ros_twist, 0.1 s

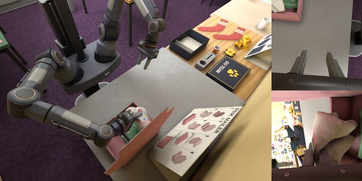R 594 -30 166, 0 88 -47, 0 -47 -88, 8. L 398 181 221, 0 -37 -93, -100 0 0, 42. Base. Camera 789 -251 832, -39 39 -83, 68 73 2

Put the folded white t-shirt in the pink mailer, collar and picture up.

right_twist: {linear: {x: 0.004, y: 0.055, z: -0.054}, angular: {x: 0.00, y: 0.00, z: 0.00}}
right_gripper: {position: 0.007}
left_twist: {linear: {x: 0.000, y: 0.000, z: 0.000}, angular: {x: 0.00, y: 0.00, z: 0.00}}
left_gripper: {position: 0.042}
cmd_vel: {linear: {x: 0.000, y: 0.000}, angular: {z: 0.00}}
